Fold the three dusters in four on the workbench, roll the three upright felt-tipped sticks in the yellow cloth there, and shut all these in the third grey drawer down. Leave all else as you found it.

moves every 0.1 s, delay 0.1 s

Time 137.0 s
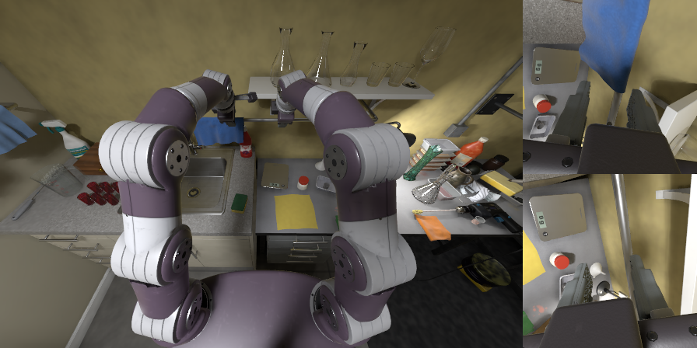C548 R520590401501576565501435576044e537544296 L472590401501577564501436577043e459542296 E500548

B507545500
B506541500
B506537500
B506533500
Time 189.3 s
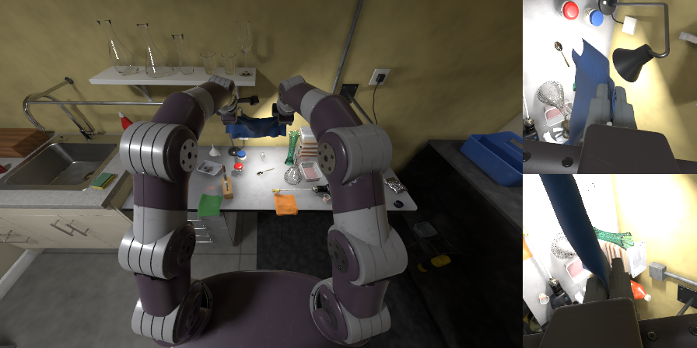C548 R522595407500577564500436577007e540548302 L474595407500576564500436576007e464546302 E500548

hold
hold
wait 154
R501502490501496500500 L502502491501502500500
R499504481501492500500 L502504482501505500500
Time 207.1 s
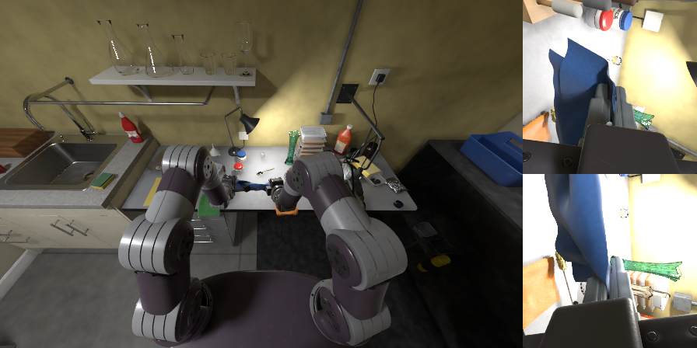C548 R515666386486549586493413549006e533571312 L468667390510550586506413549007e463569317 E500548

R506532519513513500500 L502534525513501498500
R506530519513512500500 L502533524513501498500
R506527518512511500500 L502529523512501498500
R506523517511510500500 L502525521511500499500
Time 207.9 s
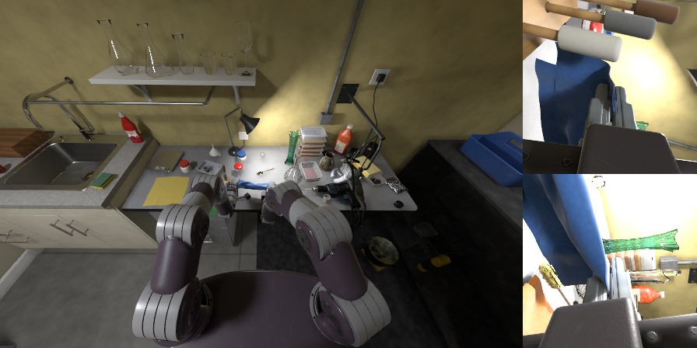C548 R517687400512522597503402521006e521609322 L468689408512522597503402521007e462610331 E500548

hold
hold
hold
hold
R502501500 L503501500
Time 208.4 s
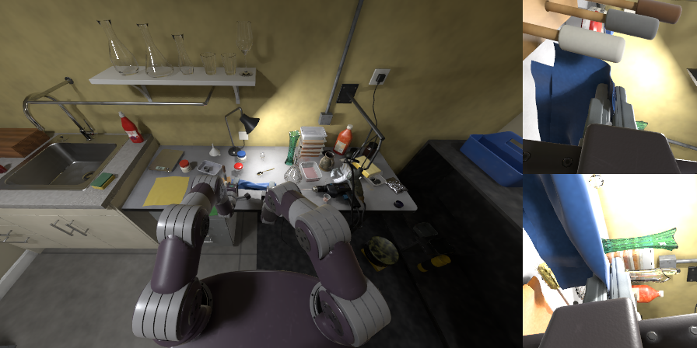C548 R518687400512521597503402520006e521610322 L468689408513521597503402521007e462611332 E500548

R503502501 L504501500
hold
hold
hold
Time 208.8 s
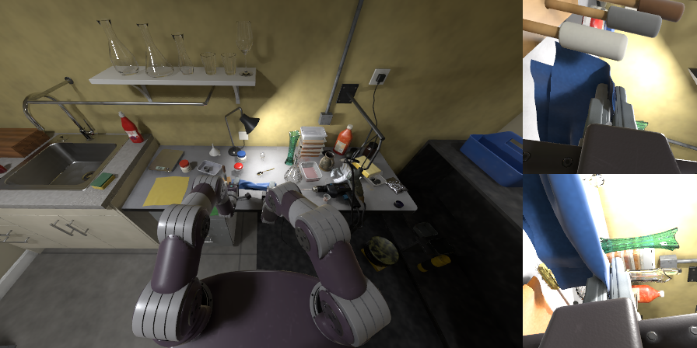C548 R518687401512521597503402521006e522611322 L469690408513521597503402521007e462611332 E500548

hold
hold
hold
hold
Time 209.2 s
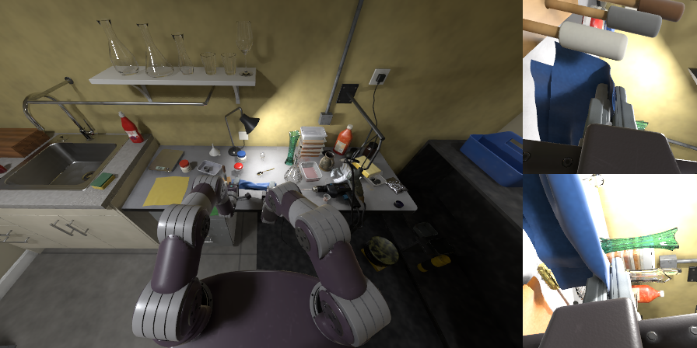C548 R518687401512521597503402521006e522611323 L469689408513521597503402521007e462611332 E500548

hold
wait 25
R502503499 L502503499
R502505499 L502505499
R502508498 L502507499
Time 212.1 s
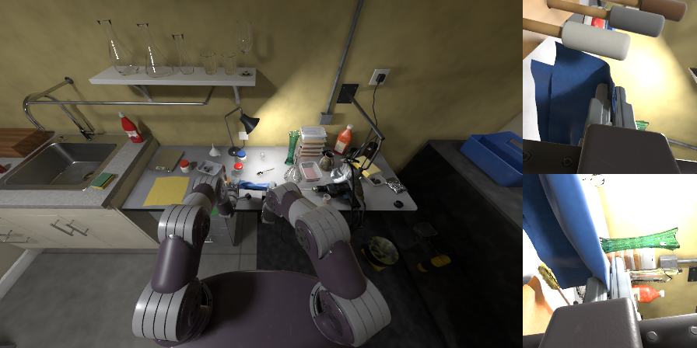C548 R518688401512521597503402520006e522611323 L469690408513521597503402521007e462612332 E500548

R502511497 L502509498
R502512497 L502511498
R502512496 L502512497
R502512495 L501512496501500500500
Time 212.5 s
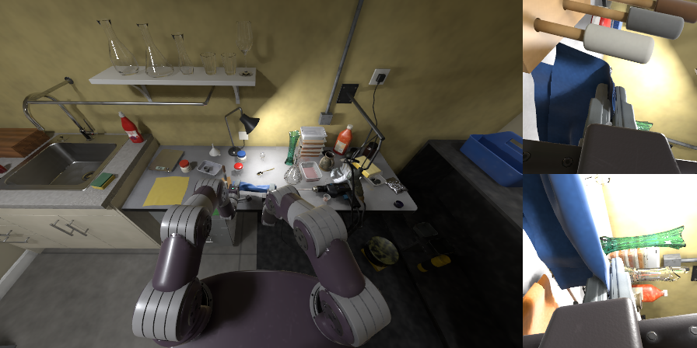C548 R518693400512521597503402520006e522615323 L470694408513521597503402521007e462615332 E500548

R501512495 L501511496
R501510494 L501511495
R501510492 L501512493
R501509492501500500500 L500511491
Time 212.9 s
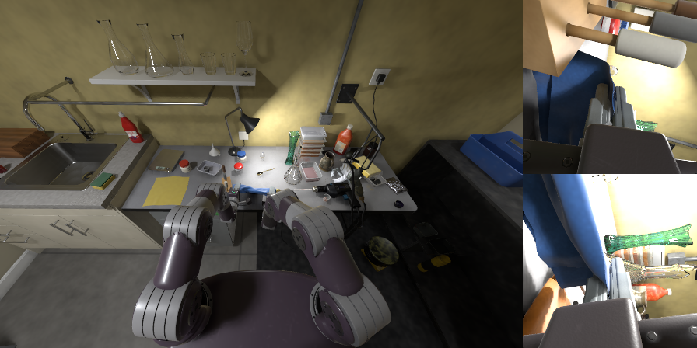C548 R518697398512521597503402520006e521620322 L469700406513520597503402520007e462621331 E500548

R501510491 L500511490501500500500
R500509490 L500511489
R500509490 L500510489
R501509490501500500500 L500510489
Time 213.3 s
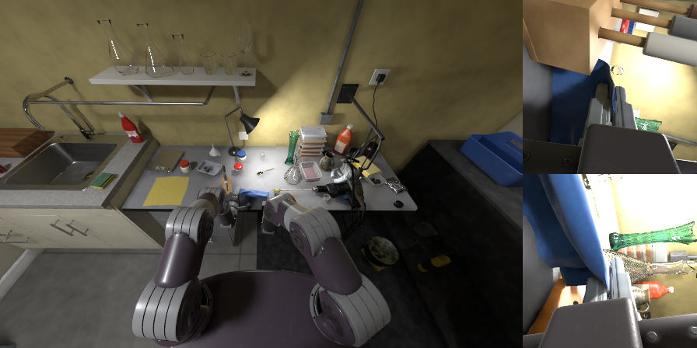C548 R518701394512520597503402520006e520623321 L469704402513520597503402520007e462625330 E500548

R501509490 L500510490501500500500
R500509491 L500510490
R500509491 L500510489
R500509491501500500500 L500509489501500500500
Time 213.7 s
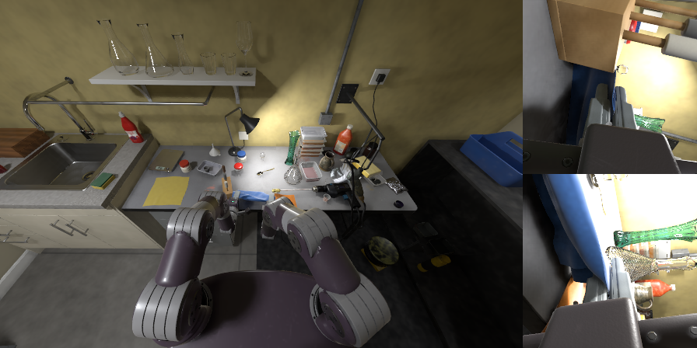C548 R517705391512519597503402519006e519627320 L468708398513519597503402519007e462629329 E500548

R501509490 L500509489
R501509490 L500508490
R500509490 L500508490501500500500
R500508491501500500500 L500508490
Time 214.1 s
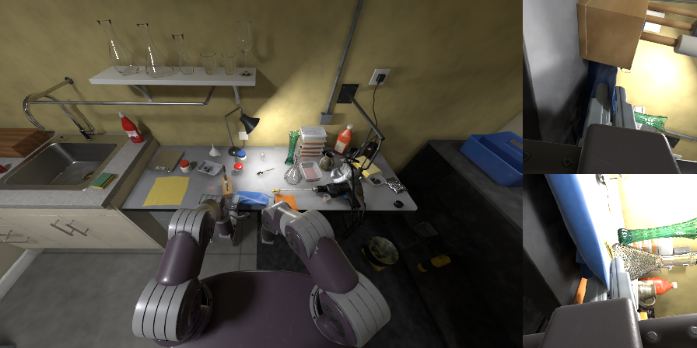C548 R517709387512518597503402518006e518631318 L468712394513518597502402518007e462633328 E500548

R500507492 L500506490
R500506493 L500505492
R501504495 L501504494
R501502497
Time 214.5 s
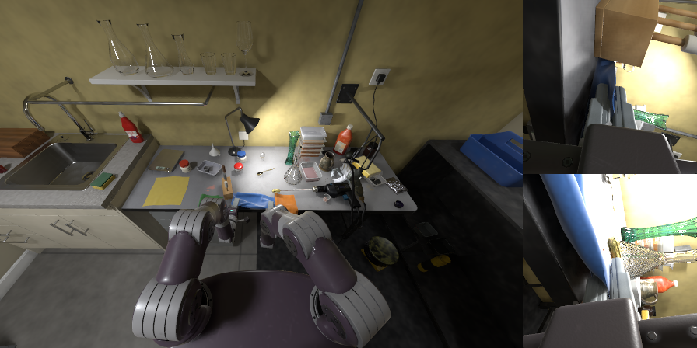C548 R517712384512518598503402517006e517634316 L467715390513518598502402518007e461636327 E500548

hold
R501500499
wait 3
L501500499
R501500498
hold
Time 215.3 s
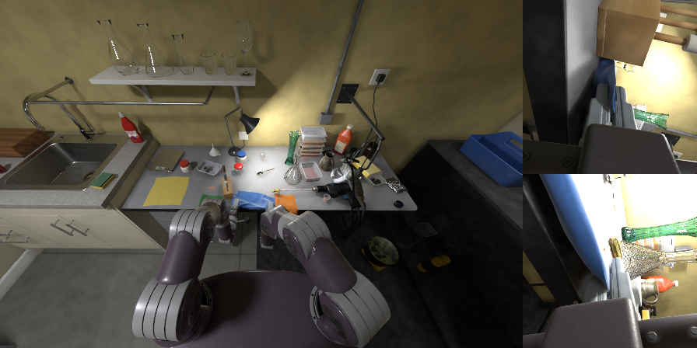C548 R517712383512518598503402518006e517634316 L467715390513518598502402517007e461636327 E500548

L501500499
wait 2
R502501499 L501500497500499500500
R502501499501499500500 L502500496
R503502499501498500500 L503500494501498500500
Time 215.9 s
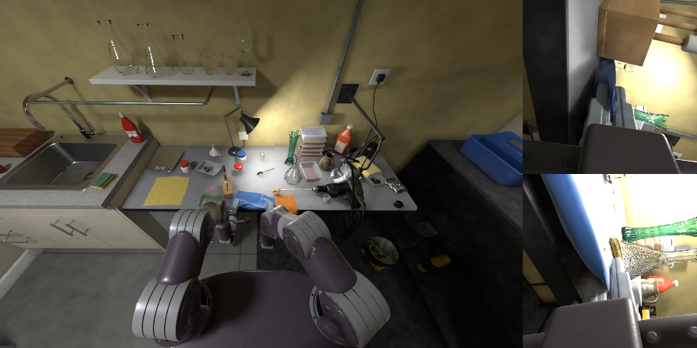C548 R517712383512518598503402517006e516634316 L467715389512518598502402518007e462636327 E500548

R503502498500497500500 L502501492501497500500
R503502498500497500500 L503501491500496500500
R503502498500496500500 L503501491500496500500
R504503497500496500500 L503501490500497501500
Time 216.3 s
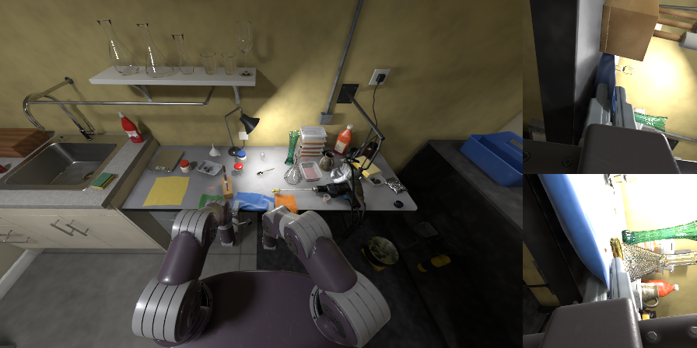C548 R517713383508517598502401517006e518635316 L468715386508517598501402517007e465636326 E500548

R504502497500496500500 L503500490500496501500
R504502498500497500500 L503500491500496500500
R503502498500497500500 L503501492501497500500
R502502498 L503501494501498500500
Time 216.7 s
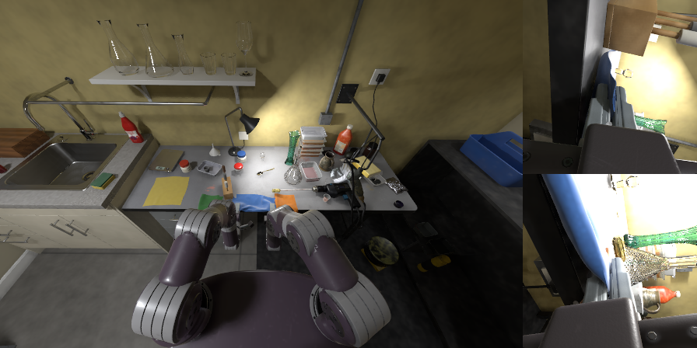C548 R518713382503517598501402517006e521635317 L469715383503518598501402518007e469636325 E500548

R502502499500498500500 L502500496500498500500
hold
hold
L501501499
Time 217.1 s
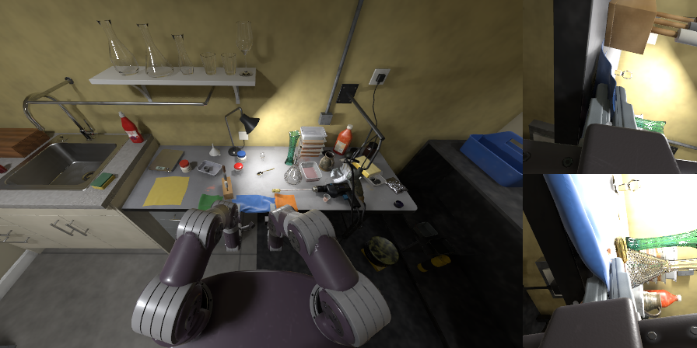C548 R519714382500518598500402518006e523636317 L469715381501517598500402517007e471637324 E500548

hold
hold
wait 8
L501500499500500500511
hold
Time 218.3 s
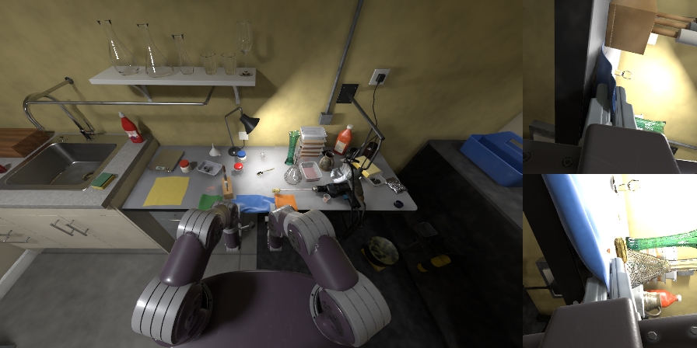C548 R519714382500518598500402518006e523636317 L469715381501517598500402517007e471637324 E500548

hold
hold
hold
L495500499
L487500499
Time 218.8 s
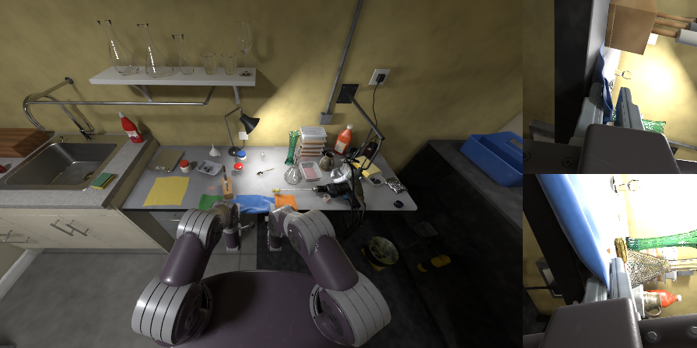C548 R518714382500518598500402518006e523636317 L469715381501517598500402517018e471637324 E500548

L483500499
L483500499
L483500499
L484500499500500500510
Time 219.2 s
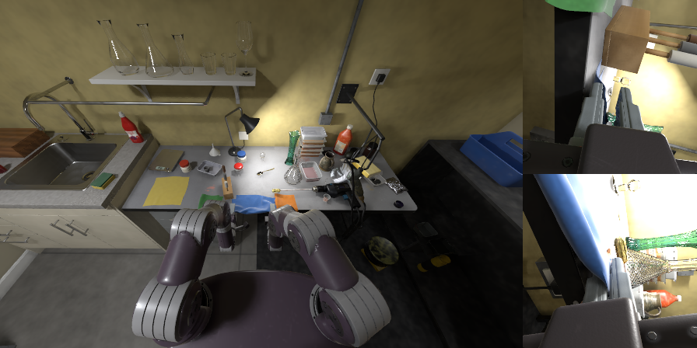C548 R519714382500518598500402518006e523636317 L461715381501518598500402518018e464636325 E500548

L490499496498500500500
L496498492495500500519
L499499489491500500500
L501505487487500500535
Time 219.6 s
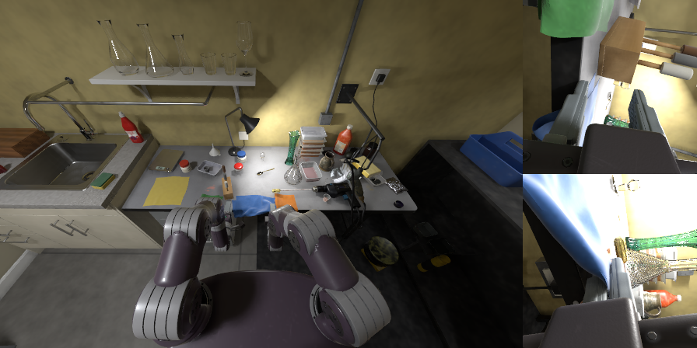C548 R519714382500518598500402518006e523636318 L457714379501523597500403523047e458633326 E500548

L505507496487500500500
L510514501486500500518
L514515503487500500500
L517512503490500500500
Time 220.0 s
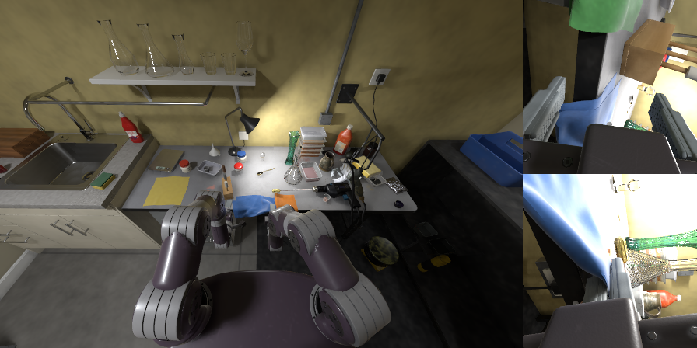C548 R519714382500518598500402518006e523636317 L459719378501542591500409542094e460626328 E500548

L518508502
L519507502497500501500
L519505502
L518503501499500500500
